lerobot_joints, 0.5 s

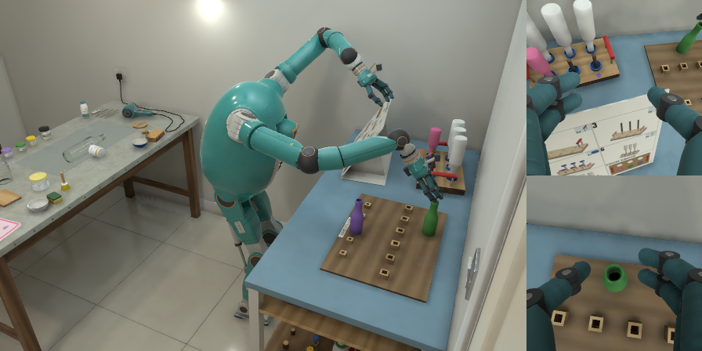R joints 86 50 -46 60 -121 69 -65, 754 -294 188, 64 0 -77, 1 -100 1, 47, tips 0 -32 146, 12 31 147, -12 32 147. L joints 135 75 -96 117 -99 55 -29, 537 114 346, 71 -27 -65, -35 -94 0, 66, tips 0 42 145, 12 -41 147, -12 -40 146. Torso joints 467. Base. Camera 564 -1702 1037, -25 82 -51, 96 29 -1
{"right_j1.pos": 85.6, "right_j2.pos": 50.1, "right_j3.pos": -46.4, "right_j4.pos": 59.9, "right_j5.pos": -121.1, "right_j6.pos": 68.6, "right_j7.pos": -65.1, "right_grip.pos": 37, "right_thumb_x.pos": 0.0, "right_thumb_y.pos": -32.5, "right_thumb_z.pos": 145.9, "right_index_x.pos": 11.5, "right_index_y.pos": 31.5, "right_index_z.pos": 146.7, "right_middle_x.pos": -11.5, "right_middle_y.pos": 31.8, "right_middle_z.pos": 146.8, "left_j1.pos": 134.6, "left_j2.pos": 74.7, "left_j3.pos": -95.5, "left_j4.pos": 117.4, "left_j5.pos": -98.6, "left_j6.pos": 54.7, "left_j7.pos": -29.3, "left_grip.pos": 52, "left_thumb_x.pos": 0.0, "left_thumb_y.pos": 42.3, "left_thumb_z.pos": 145.0, "left_index_x.pos": 11.5, "left_index_y.pos": -40.9, "left_index_z.pos": 146.6, "left_middle_x.pos": -11.5, "left_middle_y.pos": -40.4, "left_middle_z.pos": 146.1, "t1.pos": 466.7, "forward.pos": 0.0, "left.pos": 0.0, "turn_left.pos": 0.0}

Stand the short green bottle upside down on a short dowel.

{"right_j1.pos": 82.3, "right_j2.pos": 49.4, "right_j3.pos": -47.3, "right_j4.pos": 60.9, "right_j5.pos": -122.7, "right_j6.pos": 65.3, "right_j7.pos": -63.3, "right_grip.pos": 37, "right_thumb_x.pos": 0.0, "right_thumb_y.pos": -32.5, "right_thumb_z.pos": 146.0, "right_index_x.pos": 11.5, "right_index_y.pos": 32.0, "right_index_z.pos": 146.3, "right_middle_x.pos": -11.5, "right_middle_y.pos": 32.0, "right_middle_z.pos": 146.8, "left_j1.pos": 134.6, "left_j2.pos": 74.7, "left_j3.pos": -95.5, "left_j4.pos": 117.5, "left_j5.pos": -98.6, "left_j6.pos": 54.7, "left_j7.pos": -29.3, "left_grip.pos": 53, "left_thumb_x.pos": 0.0, "left_thumb_y.pos": 42.6, "left_thumb_z.pos": 145.0, "left_index_x.pos": 11.5, "left_index_y.pos": -41.3, "left_index_z.pos": 146.6, "left_middle_x.pos": -11.5, "left_middle_y.pos": -40.8, "left_middle_z.pos": 146.2, "t1.pos": 466.7, "forward.pos": 0.0, "left.pos": -0.1, "turn_left.pos": 0.0}
